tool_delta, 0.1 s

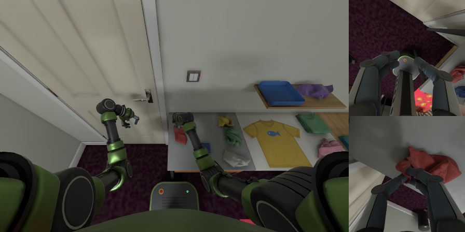R 22 800 465, -3 100 9, 58 9 -81, 0, tips 0 -6 145, 12 7 146, -12 7 147. L -297 704 422, 0 100 0, 93 0 38, 30, tips 0 24 145, 12 -23 146, -12 -24 147. Base. Head 0 55. Camera 1668, 0 82 57, 100 0 0

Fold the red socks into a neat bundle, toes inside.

R498512458507504489500t500530479i500476487m500475486 L501500500500500500499t500500500i500500500m500500500 B500500500
